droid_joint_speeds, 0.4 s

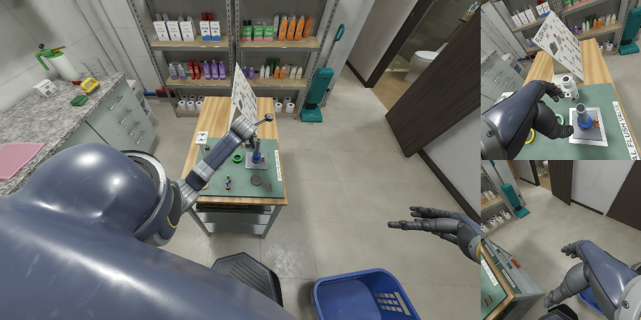R joints 67 35 -47 125 43 -104 62, 436 -262 301, 17 57 -80, 79 -57 -23, 96, tips 15 -12 123, 21 106 124, 4 106 125, -13 107 122, -28 104 102. L joints 42 31 -51 97 -1 -85 70, 564 273 178, 23 -20 -95, -61 -80 1, 61, tips 15 -8 125, 24 -85 126, 6 -85 125, -10 -41 62, -22 -40 56. Torso joints 733. Head 32 53. Camera 102 32 726, 50 32 -80, 53 -85 -1

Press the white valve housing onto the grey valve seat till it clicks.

[0.00, 0.00, 0.00, 0.00, 0.00, 0.00, 0.00, 0.00, 0.000, 0.000, 0.000, 0.000, 0.000, 0.000, 0.000, 0.000, 0.000, 0.000, 0.000, 0.000, 0.000, 0.000, 0.000, -0.46, 0.64, 0.21, -0.73, 0.01, -0.39, 0.36, 0.36, 0.000, 0.000, 0.000, 0.000, 0.000, 0.000, 0.000, 0.000, 0.000, 0.000, 0.000, 0.006, 0.002, 0.000, 0.004, 0.000, 0.00, 0.00]
